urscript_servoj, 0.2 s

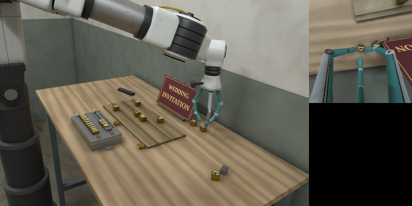R joints 69 23 -89 68 74 -76 -5, 673 -144 45, 0 0 -100, 63 78 0, 34, tips 0 -23 200, 20 12 199, -20 11 199. Torso joints 534. Base. Camera -25 -812 529, 51 76 -40, 84 -54 3
servoj([1.2032, 0.4006, -1.5514, 1.1793, 1.2983, -1.3304, -0.0823])
rq_move(206)
set_thumb([0.000, -0.023, 0.200])
set_index([0.020, 0.012, 0.199])
set_middle([-0.020, 0.011, 0.199])
set_torso([0.534])
set_base([0.000, 0.000, 0.0000])

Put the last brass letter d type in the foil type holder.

servoj([1.1970, 0.3977, -1.5521, 1.1766, 1.2836, -1.3206, -0.0435])
rq_move(205)
set_thumb([0.000, -0.024, 0.200])
set_index([0.020, 0.011, 0.199])
set_base([0.000, 0.000, -0.0001])
